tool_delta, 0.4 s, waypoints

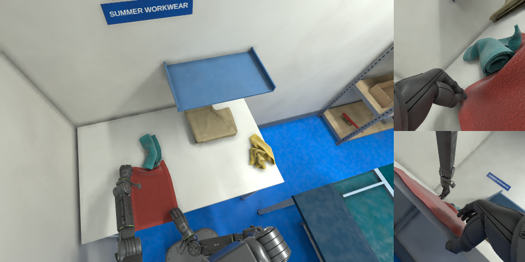R -59 1211 110, -39 71 59, -39 -71 59, 55, tips 13 6 104, 18 73 105, 4 73 105, -10 73 102, -23 75 92. L -324 1200 359, -5 95 31, 15 31 -94, 0, tips 12 -40 102, 18 -37 104, 6 -40 105, -11 -38 102, -23 -69 92. Base. Camera 1214, 5 88 47, 100 -6 0

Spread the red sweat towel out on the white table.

R500500502500500500501t500500500i500501500m500501500r500500500l500500500 L501492476500500500500t505478487i497513493m498508496r500500500l500501500 B500500500
